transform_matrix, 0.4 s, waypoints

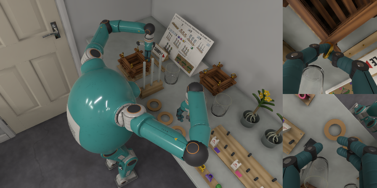R 306 -312 206, -1 -1 -100, -70 71 0, 25, tips 0 -22 146, 12 21 147, -12 20 146. L 445 261 140, 0 0 -100, 67 74 0, 1, tips 0 0 142, 12 -6 143, -12 -31 146. Base. Camera -232 -705 1178, 34 53 -78, 85 -53 1
right matrix: -0.713 -0.701 -0.007 0.306 -0.701 0.713 -0.010 -0.312 0.012 -0.002 -1.000 0.206; gripper: 0.025; thumb: 0.000 -0.022 0.146; index: 0.012 0.021 0.147; middle: -0.012 0.020 0.146
left matrix: -0.745 0.667 -0.001 0.445 0.667 0.745 0.003 0.261 0.003 0.001 -1.000 0.140; gripper: 0.001; thumb: 0.000 0.000 0.142; index: 0.012 -0.006 0.143; middle: -0.012 -0.031 0.146
base: 0.000 0.000 0.000

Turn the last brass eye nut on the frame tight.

right matrix: -0.713 -0.701 -0.006 0.305 -0.701 0.713 -0.010 -0.313 0.011 -0.003 -1.000 0.206; thumb: 0.000 -0.021 0.146; middle: -0.012 0.021 0.146
left matrix: 0.060 0.998 -0.010 0.439 0.998 -0.060 0.003 0.259 0.002 -0.010 -1.000 0.140; gripper: 0.000; thumb: 0.000 -0.016 0.132; index: 0.012 0.009 0.135; middle: -0.012 -0.030 0.146
